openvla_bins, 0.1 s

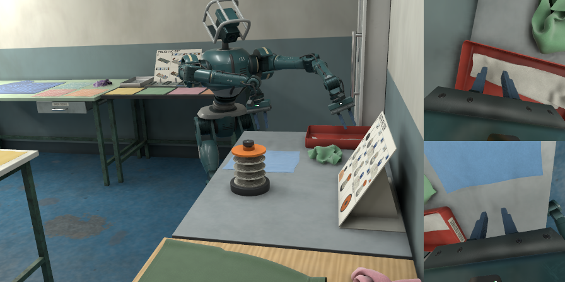R 240 -71 2137, 21 95 24, -94 13 31, 31. L 633 -73 2072, 37 93 -6, -87 37 33, 32. Base. Camera 712, -6 -95 -31

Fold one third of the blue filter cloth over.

122 131 128 128 127 131 71 112 129 127 129 128 134 74 128 128 128
